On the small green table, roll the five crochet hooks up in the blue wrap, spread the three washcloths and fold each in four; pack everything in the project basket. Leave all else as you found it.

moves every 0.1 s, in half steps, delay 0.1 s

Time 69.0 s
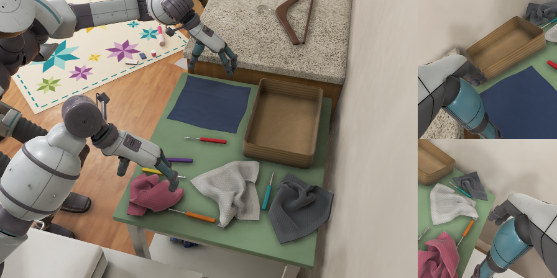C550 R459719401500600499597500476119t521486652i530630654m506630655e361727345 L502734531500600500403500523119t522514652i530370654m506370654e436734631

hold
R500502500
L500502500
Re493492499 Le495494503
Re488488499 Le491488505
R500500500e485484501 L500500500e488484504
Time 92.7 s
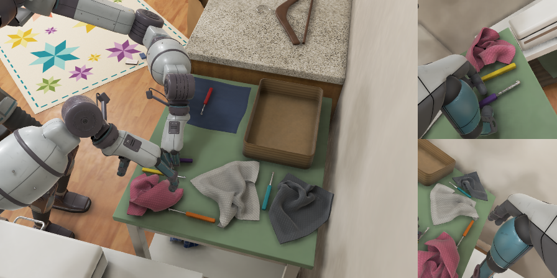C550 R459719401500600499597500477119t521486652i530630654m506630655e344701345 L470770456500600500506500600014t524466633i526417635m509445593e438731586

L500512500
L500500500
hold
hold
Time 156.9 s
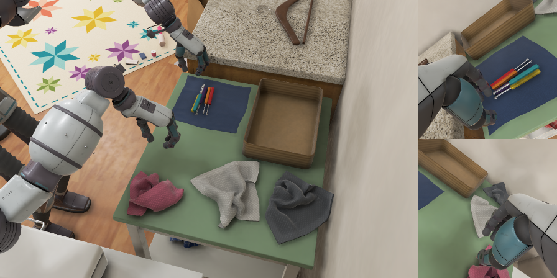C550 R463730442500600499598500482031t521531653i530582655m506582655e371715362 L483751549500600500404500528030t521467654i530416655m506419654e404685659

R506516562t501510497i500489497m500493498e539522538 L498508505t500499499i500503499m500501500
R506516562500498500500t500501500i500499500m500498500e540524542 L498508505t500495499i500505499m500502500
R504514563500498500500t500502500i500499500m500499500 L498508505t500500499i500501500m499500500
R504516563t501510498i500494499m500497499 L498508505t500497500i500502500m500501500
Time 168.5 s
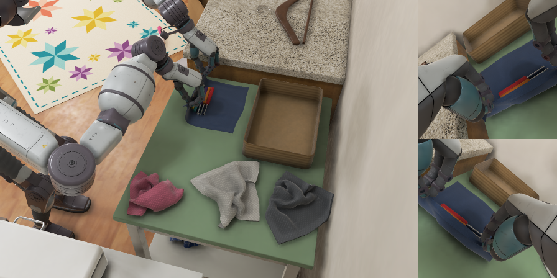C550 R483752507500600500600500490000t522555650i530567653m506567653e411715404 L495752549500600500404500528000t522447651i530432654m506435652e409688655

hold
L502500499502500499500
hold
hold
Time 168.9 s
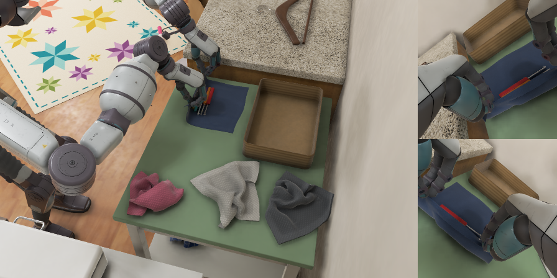C550 R484752506500600500600500490000t522555650i530567653m506567653e411715405 L496752549500600500404500528000t522447651i530432654m506435652e410688655

hold
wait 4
R503500501 L502500499
R506500499 L506500499e505494497
R512500498 L510500497
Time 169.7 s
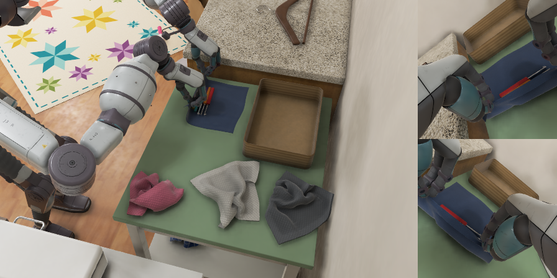C550 R484752506500600500600500490000t522555650i530567653m506567653e411715405 L496752549500600501404500528000t522447651i530432654m506435652e410688654

R514500497 L513500495
R516500496 L515502494
R516502496 L516502496
R516502496 L516502496
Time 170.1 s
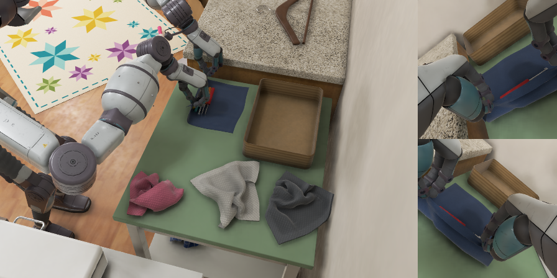C550 R487752506500600500600500491000t522555650i530567653m506567653e412715405 L499752548500600501404500528000t522447651i530432654m506435652e412688653

R513504495 L514504497
R513504495 L514504497
R513506495 L514506497
R514506497 L513506495
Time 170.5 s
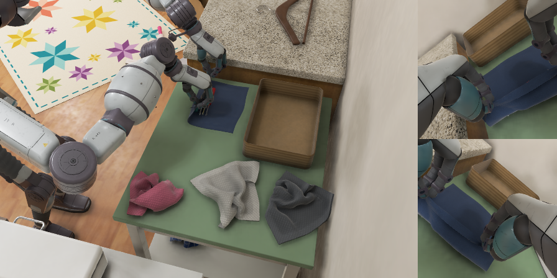C550 R490753505500600500600500490000t522555650i530567653m506567653e412714405 L502752548500600501404500528000t522447651i530432654m506435652e414688651

R514508497 L513508495
R513508495 L514508497
R513508495 L512508498
R510506497 L510506497
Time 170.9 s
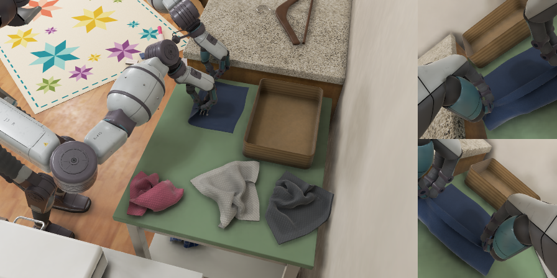C550 R493755504500600500600500491000t522555650i530567653m506567653e412714406 L505754547500600501404500528000t522447651i530432654m506435652e415690650

R506504499 L507504496
R504502498
hold
hold
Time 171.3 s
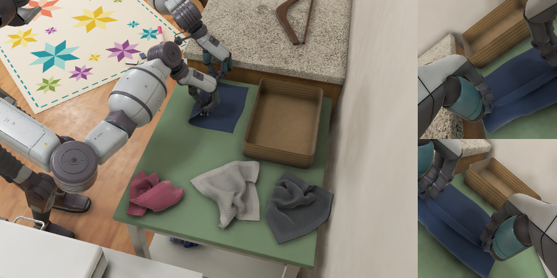C550 R495756504500600500600500491000t522555650i530567653m506567653e412714406 L507755546500600501404500528000t522447651i530432654m506435652e416690649

L501500502498500501500
hold
hold
hold
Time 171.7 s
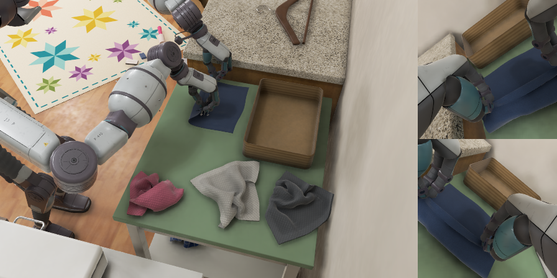C550 R495756504500600500600500490000t522555650i530567653m506567653e412714406 L507755546500600500404500528000t522447651i530432654m506435652e416690649

hold
hold
hold
hold
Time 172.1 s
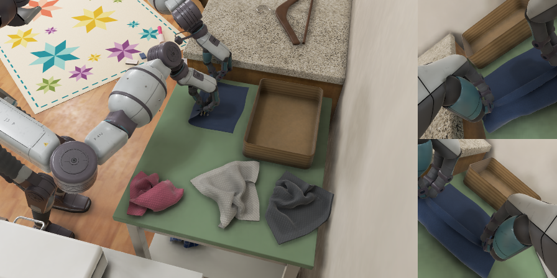C550 R495756503500600500600500490000t522555650i530567653m506567653e412714406 L507755546500600500404500528000t522447651i530432654m506435652e416690649

hold
hold
hold
R502502499 L500502500
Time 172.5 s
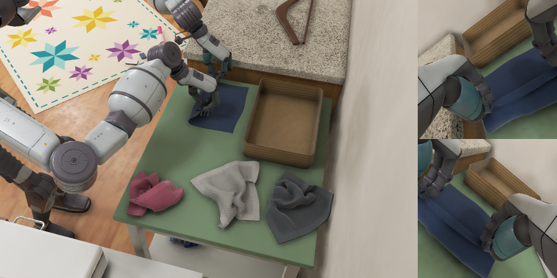C550 R495756503500600500600500490000t522555650i530567653m506567653e412714406 L507755546500600500404500528000t522447651i530432654m506435652e416690649

R506504499 L504504498
R508506498 L508508498
R510508497 L508508498
R509508495 L508508498
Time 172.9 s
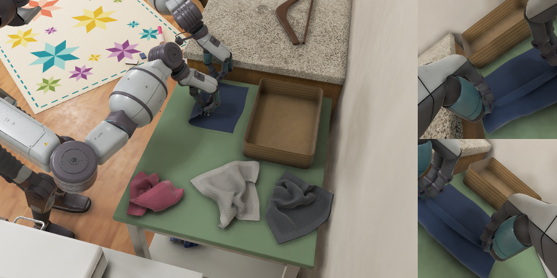C550 R495756503500600500600500490000t522555650i530567653m506567653e413714406 L507756546500600500404500528000t522447651i530432654m506435652e417691648

R507506496 L509506500
R508506498 L509506500
R508508498 L506508499
R507508496 L506508499501500497500
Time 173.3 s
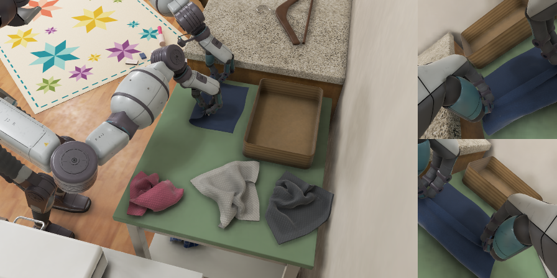C550 R497758503500600500600500490000t522555650i530567653m506567653e412715406 L509757546499600500404499528000t522447651i530432654m506435652e417691647

R507508496 L506508499
R505510497 L504510498
R504510498 L502512499
R504510498 L502510499e502496499
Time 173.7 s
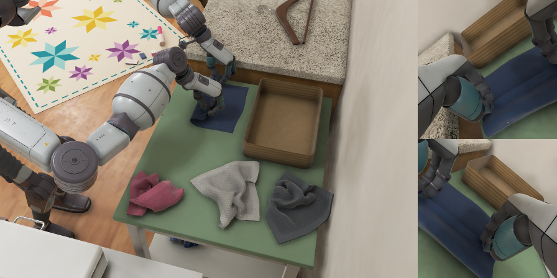C550 R499760502500600500600500490000t522555650i530567653m506567653e412715406 L510759545501600500404500528000t522447651i530432654m506435652e418692647

R504510498 L503510501
R502512499 L503510501
R502512499e497512504 L502512499
R502510499 L502510499
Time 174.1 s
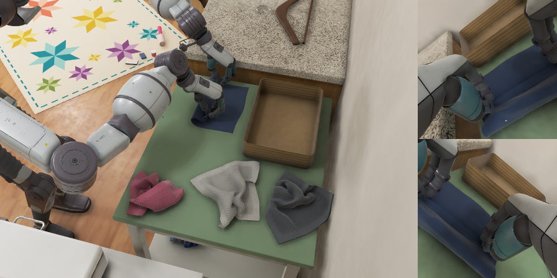C550 R499762502500600500600500491000t522555650i530567653m506567653e412716406 L511761545500600500404500528000t522447651i530432654m506435652e418692646

R500512500 L498510501
R498510501 L498508501
R496512500 L496510502
R497508499 L496508502
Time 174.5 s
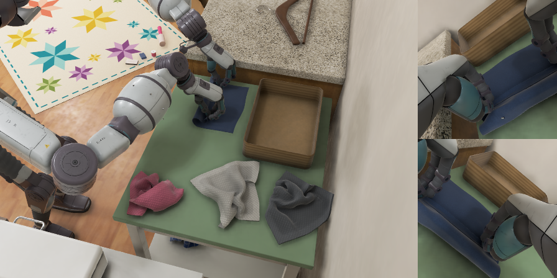C550 R499764502500600500600500490000t522555650i530567653m506567653e411718407 L511763545501600500404501528000t522447651i530432654m506435652e418693646

L498506501
R500500500
hold
hold
